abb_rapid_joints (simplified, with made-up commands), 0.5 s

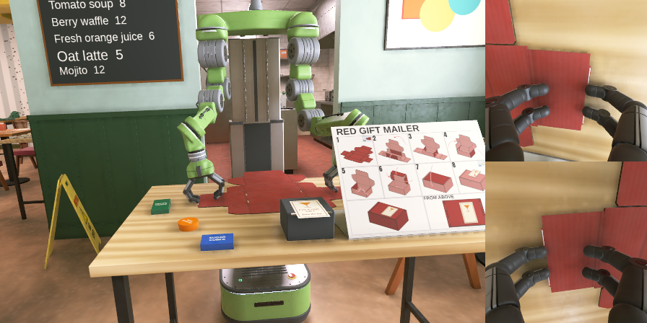R joints 12 -28 90 19 39 -99 -73, 453 -240 2, 0 15 -99, 0 99 15, 49, tips 18 -33 130, 18 32 130, -18 32 130, -18 -33 131. L joints 13 -12 40 72 53 -126 -57, 454 245 3, 0 -14 -99, 0 99 -14, 49, tips 18 33 131, 18 -32 131, -18 -32 131, -18 33 131. Torso joints 729. Base. Camera 1500 -174 368, -97 6 -22, 7 100 -4
T_ROB_R: MoveAbsJ [12.2,-28.5,89.6,19.3,38.8,-98.7,-73.0], v10, fine, tool0;
T_ROB_R: g_MoveTo 48.9;
T_ROB_R: Set_thumb [18.4,-33.3,130.5];
T_ROB_R: Set_index [18.4,31.5,130.4];
T_ROB_R: Set_middle [-18.4,31.5,130.4];
T_ROB_R: Set_ring [-18.4,-32.9,130.5];
T_ROB_L: MoveAbsJ [12.8,-12.2,39.6,71.9,52.6,-125.6,-57.0], v10, fine, tool0;
T_ROB_L: g_MoveTo 48.8;
T_ROB_L: Set_thumb [18.4,33.1,130.9];
T_ROB_L: Set_index [18.4,-31.7,131.0];
T_ROB_L: Set_middle [-18.4,-32.0,130.7];
T_ROB_L: Set_ring [-18.4,32.9,130.9];
Set_torso [728.6];
Set_base [0.0,0.0,0.0];

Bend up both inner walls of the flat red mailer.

T_ROB_R: MoveAbsJ [11.7,-29.4,87.3,25.6,41.2,-103.0,-70.3], v60, fine, tool0;
T_ROB_R: g_MoveTo 36.5;
T_ROB_R: Set_thumb [18.4,-31.1,131.0];
T_ROB_R: Set_index [18.4,31.6,130.9];
T_ROB_R: Set_middle [-18.4,31.6,130.9];
T_ROB_R: Set_ring [-18.4,-32.1,131.5];
T_ROB_L: MoveAbsJ [12.5,-13.7,42.4,71.3,54.1,-127.0,-55.6], v30, fine, tool0;
T_ROB_L: g_MoveTo 36.2;
T_ROB_L: Set_thumb [18.4,30.6,131.3];
T_ROB_L: Set_index [18.4,-31.9,131.3];
T_ROB_L: Set_middle [-18.4,-32.1,130.8];
T_ROB_L: Set_ring [-18.4,30.7,130.8];
Set_torso [729.7];
Set_base [0.1,0.0,0.0];
